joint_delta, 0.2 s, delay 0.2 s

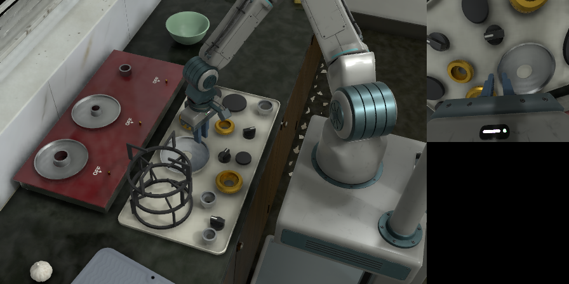R joints -122 -63 -122 126 -83 50 78, 451 -69 34, 0 0 -100, 34 94 0, 17. Torso joints 596. Camera 100 828 1067, 22 -64 -74, -94 -34 1

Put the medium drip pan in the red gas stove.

R492484483496476493513500
